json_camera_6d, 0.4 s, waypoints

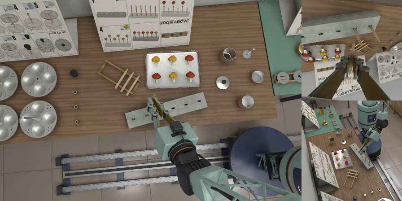R 11 13 839, -35 -60 72, -93 12 -35, 9. Base. Camera 1807, 0 -13 -99
{"arm": {"position": [0.011, 0.013, 0.839], "rotation": [-0.127, 0.790, 0.600, -0.928, 0.119, -0.354], "gripper": 0.009}, "base": [0.000, 0.000, 0.000]}

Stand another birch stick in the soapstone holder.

{"arm": {"position": [0.041, 0.052, 0.854], "rotation": [0.077, 0.554, 0.829, -0.964, 0.254, -0.080], "gripper": 0.006}, "base": [0.000, 0.000, 0.000]}
